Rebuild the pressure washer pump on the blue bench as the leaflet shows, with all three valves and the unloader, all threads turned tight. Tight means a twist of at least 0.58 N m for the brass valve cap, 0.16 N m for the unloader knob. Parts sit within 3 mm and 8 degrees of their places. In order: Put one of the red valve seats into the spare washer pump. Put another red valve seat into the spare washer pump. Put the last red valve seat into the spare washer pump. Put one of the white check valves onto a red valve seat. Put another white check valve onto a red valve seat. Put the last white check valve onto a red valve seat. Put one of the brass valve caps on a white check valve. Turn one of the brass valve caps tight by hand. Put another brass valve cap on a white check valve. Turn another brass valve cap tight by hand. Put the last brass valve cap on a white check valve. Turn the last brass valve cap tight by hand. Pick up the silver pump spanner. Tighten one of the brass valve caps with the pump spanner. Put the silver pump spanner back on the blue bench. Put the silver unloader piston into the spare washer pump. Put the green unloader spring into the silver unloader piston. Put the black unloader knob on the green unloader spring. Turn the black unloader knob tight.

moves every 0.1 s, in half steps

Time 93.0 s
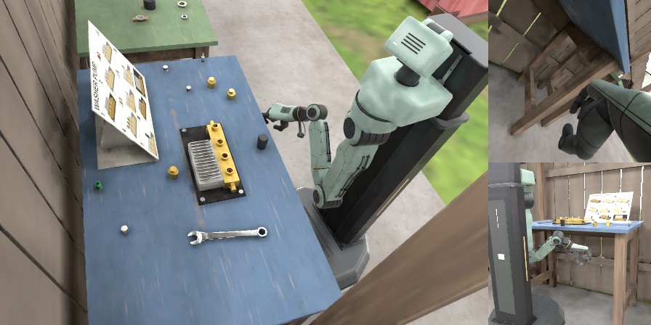C553 R564793529483594528409474533013t522533629i523579630m508552590r487548580e617790434

R500538500e500540500
R500540500e500540500
R500540500e500540500
R500538500e500540500
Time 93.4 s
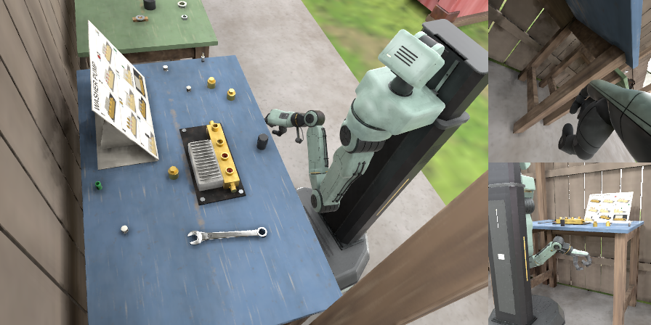C553 R564803529483594528409474533013t522533629i523579630m508552590r487548580e617799434

R500538500e500540500
R500540500e500540500
R500538500e500540500
R500536500e499540503
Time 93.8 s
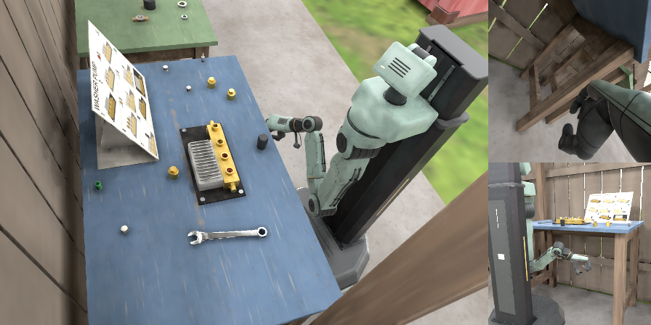C553 R564812529483594528409474533013t522533629i523579630m508552590r487548580e617808435

R500532500e498540505
R500526500e498536505
R500520500e499526503
R500512500e500514500
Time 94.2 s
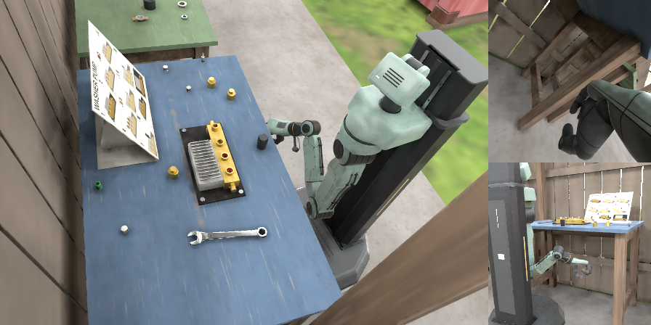C553 R564818529483594528409474533013t522533629i523579630m508552590r487548580e617816436

R500506500e500506500
hold
hold
R490506494496500502500
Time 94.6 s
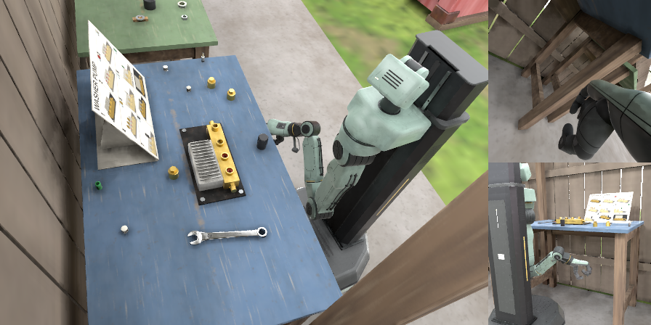C553 R564818529483594528409474533013t522533629i523579630m508552590r487548580e617816436

R476512486492498502500
R461518478489496501500
R448522472485496501500
R432530464479494503500
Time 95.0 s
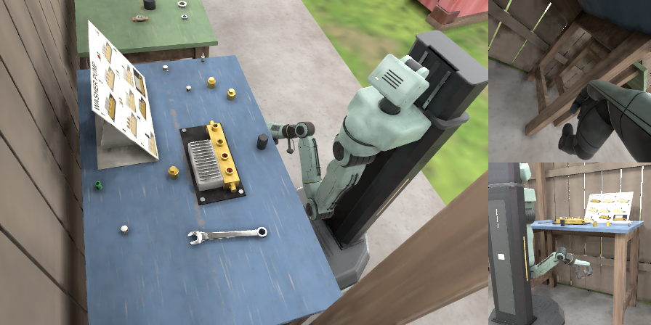C553 R555822524482596520409476534013t522533629i523579630m508552590r487548580e617816436

R421534457476492502500
R417536449478492501500
R416534443480490502500
R418532438485490501500
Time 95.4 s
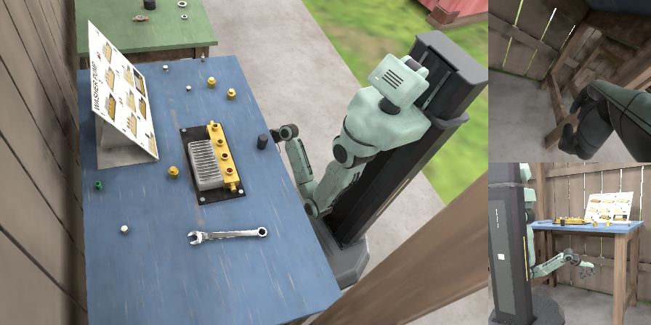C553 R538830512481598502407482531013t522533629i523579630m508552590r487548580e616816438

R420532434489488501500
R422532429494488501500
R422530429496488500500
R423528426496486500500
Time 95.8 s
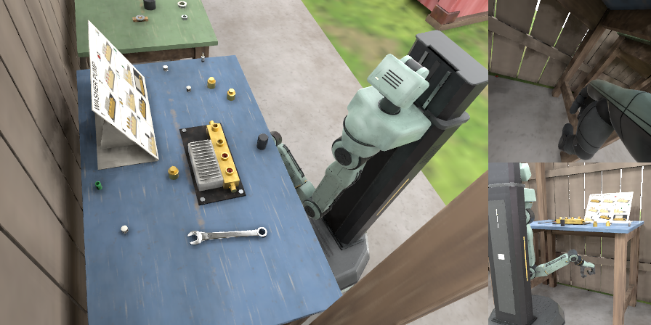C553 R520837497483598495404484524013t522533629i523579630m508552590r487549580e615816438

R425528425497486499500
R426528424499486498500
R426526424499486498500
R425526422500486500500
